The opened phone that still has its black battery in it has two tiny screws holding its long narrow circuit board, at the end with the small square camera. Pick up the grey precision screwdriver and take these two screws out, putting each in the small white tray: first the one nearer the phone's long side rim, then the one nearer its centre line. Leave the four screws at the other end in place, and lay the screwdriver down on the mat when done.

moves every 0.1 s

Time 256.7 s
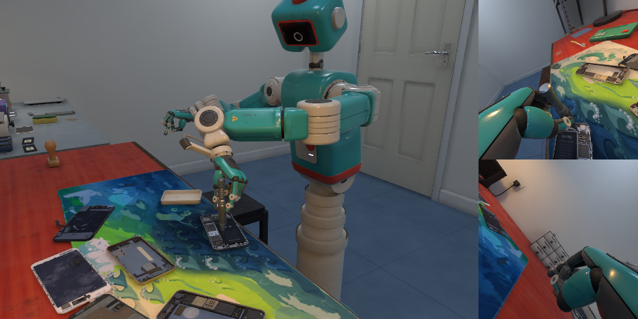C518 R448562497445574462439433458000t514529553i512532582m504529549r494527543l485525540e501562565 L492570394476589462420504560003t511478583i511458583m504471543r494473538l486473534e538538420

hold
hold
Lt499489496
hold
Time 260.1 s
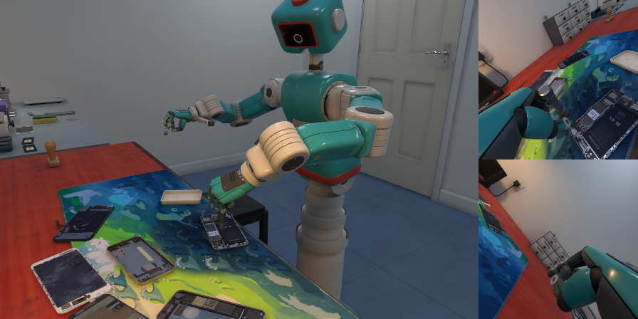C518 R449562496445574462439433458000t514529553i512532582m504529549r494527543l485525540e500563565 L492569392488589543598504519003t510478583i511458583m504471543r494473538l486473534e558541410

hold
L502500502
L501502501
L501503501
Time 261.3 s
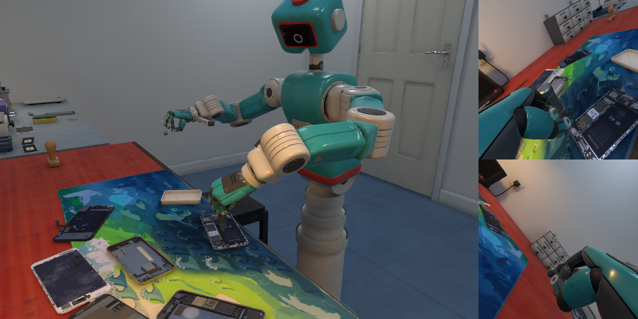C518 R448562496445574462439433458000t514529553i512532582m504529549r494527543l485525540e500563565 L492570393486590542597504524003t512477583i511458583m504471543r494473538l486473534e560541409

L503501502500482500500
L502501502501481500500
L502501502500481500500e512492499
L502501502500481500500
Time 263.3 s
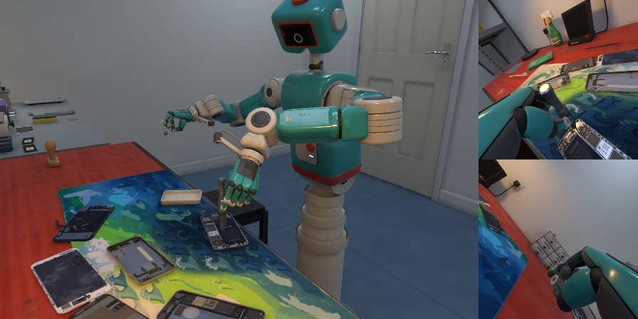C518 R449562496445574462439433458000t514529553i512532582m504529549r494527543l485525540e500563565 L493570394455589496498503600003t511478583i511458583m504471543r494473538l486473534e562535409

L501501502500481500500
L501501502500481500500
L501500501500481500500
L500500501500481500500
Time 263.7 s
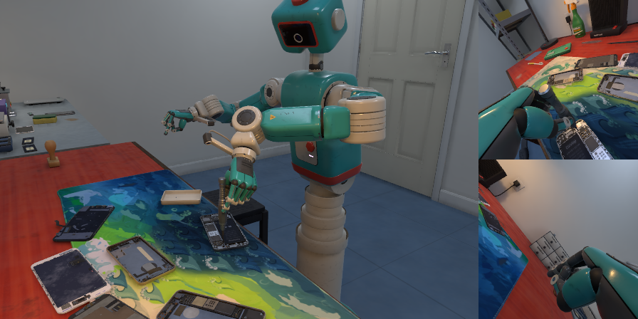C518 R449562496445574462439433458000t514529553i512532582m504529549r494527543l485525540e500563565 L493570394458589484471503596003t511478583i511458583m504471543r494473538l486473534e555535411

L500501501500481500500
L500501502500481500500
L501500502500481500500e479498510
L501500501500481500500
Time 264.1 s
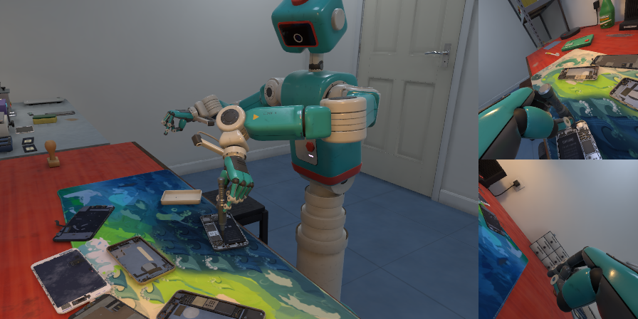C518 R448562496445574462439433458000t514529553i512532582m504529549r494527543l485525540e500563565 L492570394464589473446503584003t511478583i511458583m504471543r494473538l486473534e547535414

L501501501500481500500
L500501501500481500500
L500500500500481500500
L500500500500483501500
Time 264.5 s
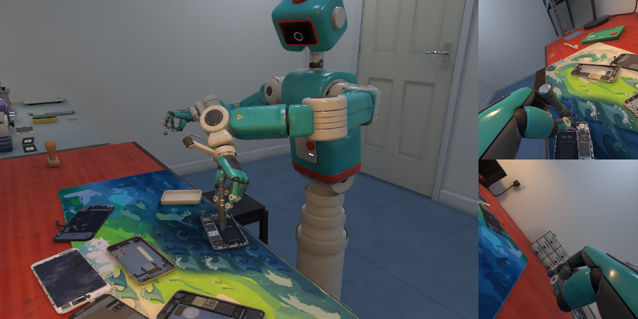C518 R448563497445574462439433458000t514529553i512532582m504529549r494527543l485525540e501562565 L492570394472589464425503566003t510478583i511458583m504471543r494473538l486473534e540536418

L501501500500489501500
hold
L502500500
L502500500
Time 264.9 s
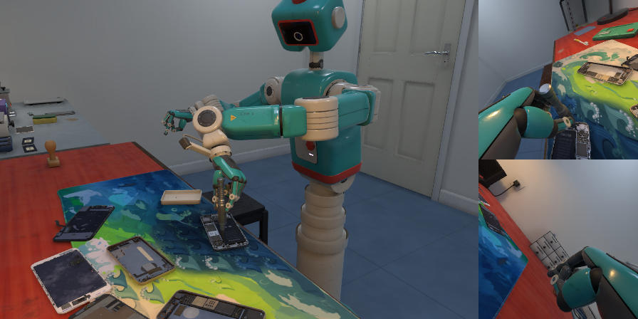C518 R448562497445574462439433458000t514529553i512532582m504529549r494527543l485525540e501562565 L492570394475589462419503558003t510478583i511458583m504471543r494473538l486473534e538537420

hold
hold
L502498500
L502496500500502500500
L503496499500514500500
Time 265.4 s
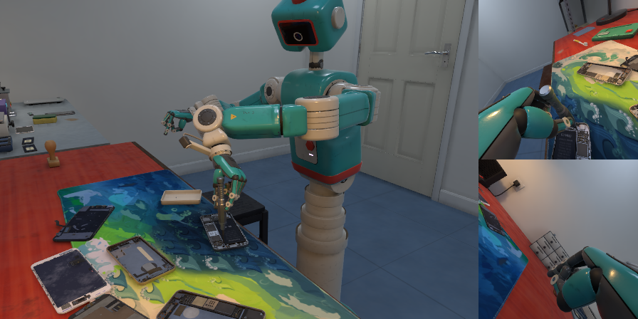C518 R448563496445574462439433458000t514529553i512532582m504529549r494527543l485525540e501562565 L492570394474589462421503561004t510478583i511458583m504471543r494473538l486473534e538536420

L503497499500528500500
L504498499500534500500
L504499499500535499500e529494485
L503499498501536499500e530496487
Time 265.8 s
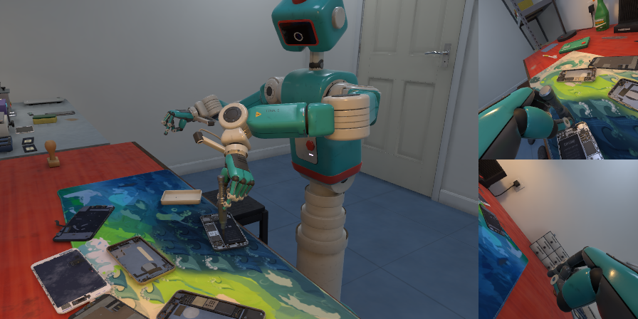C518 R449562496445574462439433458000t514529553i512532582m504529549r494527543l485525540e501562565 L492569394460589479459503591003t510478583i511458583m504471543r494473538l486473534e549534413

L502499498501536500500
L502499498500535500500
L502499498500535500500
L502499498500535500500
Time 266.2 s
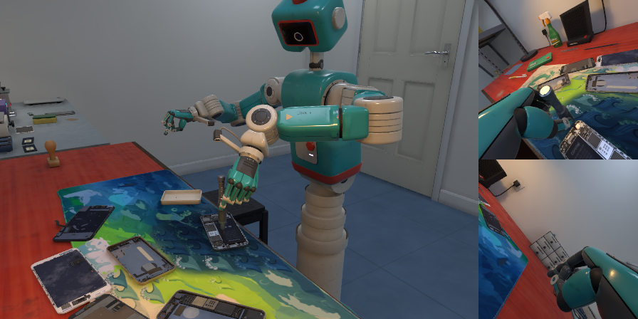C518 R449562496445574462439433458000t514529553i512532582m504529549r494527543l485525540e501562565 L493569393456590502509503600003t509478583i511458583m504471543r494473538l486473534e562535409

L501499499500535500500
L501500499500535499500
L501500499500536499500e508499499
L501499498500536500500
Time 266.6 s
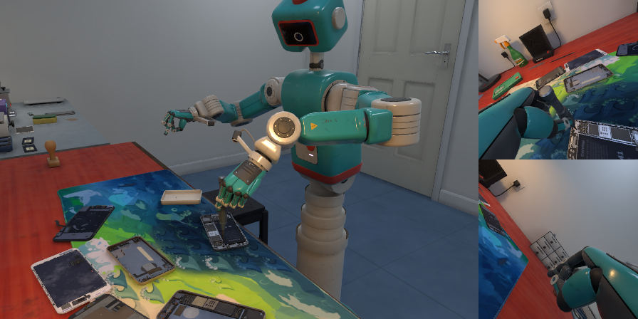C518 R449562496445574462439433458000t514529553i512532582m504529549r494527543l485525540e501562565 L493569393463590524557502582003t509478583i511458583m504471543r494473538l486473534e570536408

L500498498500535500500t503488496
L499499499500535500500
L499500500500536500500
L499500500499536501500
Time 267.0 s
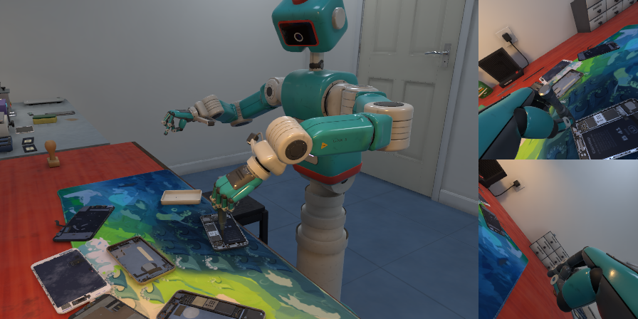C518 R449562496445574462439433458000t514529553i512532582m504529549r494527543l485525540e501562565 L493569392479590539590502544003t511478583i511458583m504471543r494473538l486473534e566538408

L499500501499534501500
L500500502500522501500
hold
hold
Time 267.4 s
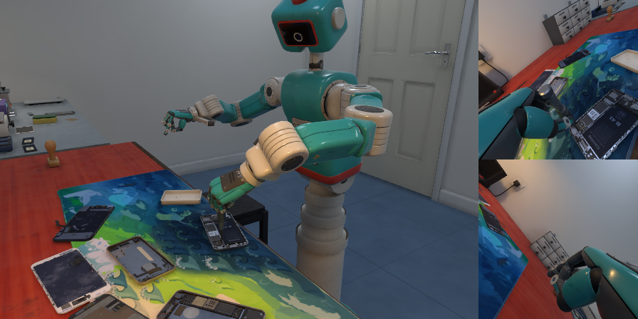C518 R449562496445574462439433458000t514529553i512532582m504529549r494527543l485525540e501562565 L492569393489590543598503520003t511478583i511458583m504471543r494473538l486473534e558540410

L502499502
Lt501489496
hold
hold
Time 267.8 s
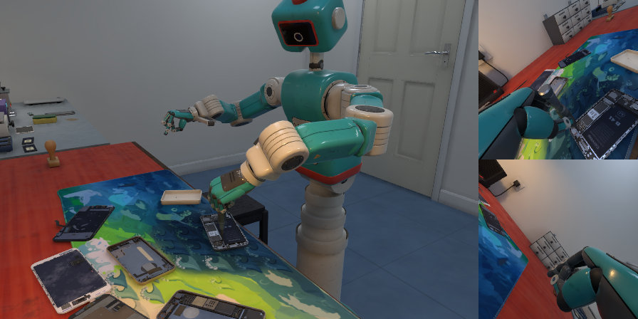C518 R449562496445574462439433458000t514529553i512532582m504529549r494527543l485525540e501562565 L492569393489590543598503520003t511478583i511458583m504471543r494473538l486473534e558540410

hold
hold
L502500502
hold
L502501501
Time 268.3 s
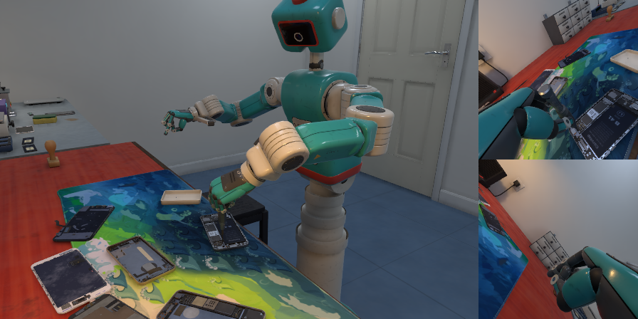C518 R449562496445574462439433458000t514529553i512532582m504529549r494527543l485525540e501562565 L492570393489590543598503520003t511478583i511458583m504471543r494473538l486473534e558540410

L501503501
hold
hold
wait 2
Lt499489496
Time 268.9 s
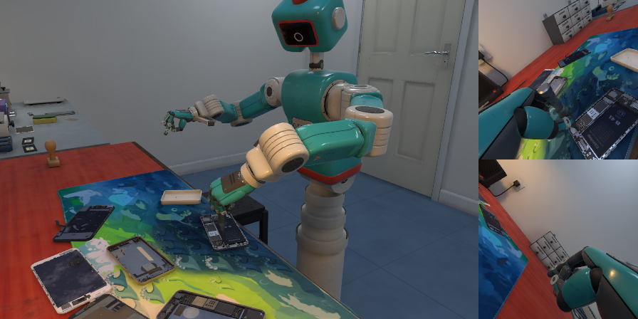C518 R449562496445574462439433458000t514529553i512532582m504529549r494527543l485525540e501563565 L492570393489590543598503520003t511477583i511458583m504471543r494473538l486473534e558540410

hold
hold
hold
hold
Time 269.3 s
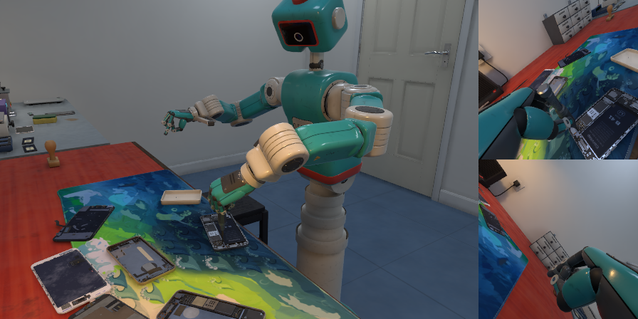C518 R449562496445574462439433458000t514529553i512532582m504529549r494527543l485525540e501563565 L492570393488590543598503520003t510477582i511458583m504471543r494473538l486473534e558540410

L502500501500499500500
L502500502500493500500
L502501502500486500500
L503501502500482500500
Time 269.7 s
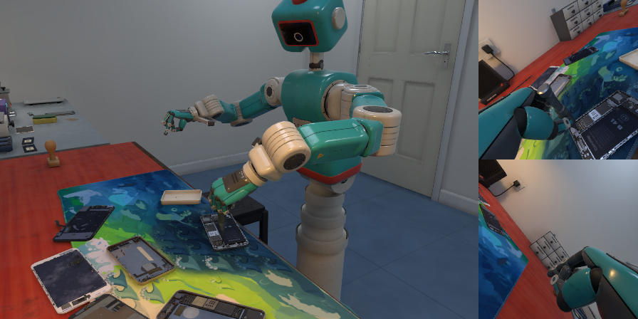C518 R449562496445574462439433458000t514529553i512532582m504529549r494527543l485525540e501563565 L492570393483590541594503533003t510477582i511458583m504471543r494473538l486473534e561540409

L503500502500481500500
L502500502500481500500e510492498
L501501502500481500500
L502501502500481500500
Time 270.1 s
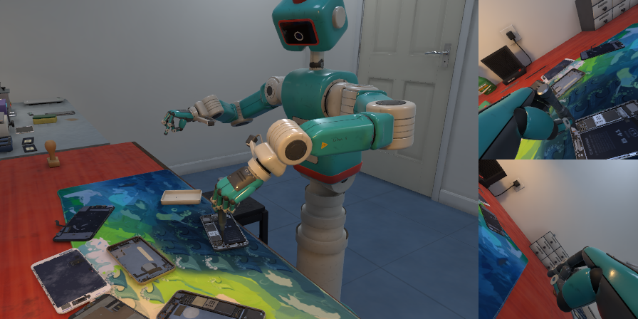C518 R449562496445574462439433458000t514529553i512532582m504529549r494527543l485525540e501562565 L493570393473590535582503557003t510477582i511458583m504471543r494473538l486473534e567537408

L502501502500481500500
L501500502500481500500
L501500502500481500500
L501501502500481500500t502489497
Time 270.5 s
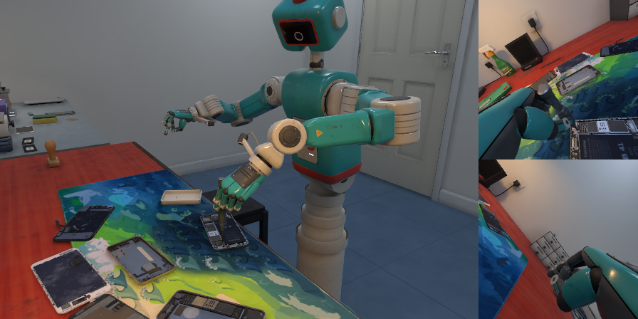C518 R449562496445574462439433458000t514529553i512532582m504529549r494527543l485525540e501562565 L492570393465590526564502577003t510477582i511458583m504471543r494473538l486473534e570535408

L502501502499481500500
L502500502499481500500
L501500502500481500500
L500501501500481500500
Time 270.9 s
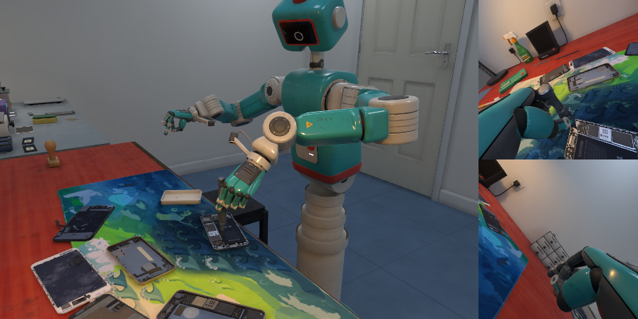C518 R449562496445574462439433458000t514529553i512532582m504529549r494527543l485525540e501562565 L493570394459590516541503591003t511478583i511458583m504471543r494473538l486473534e569535408

L501501501500481500500e488497501
L501500502500481501500
L501500502500481501500
L501500502500481500500
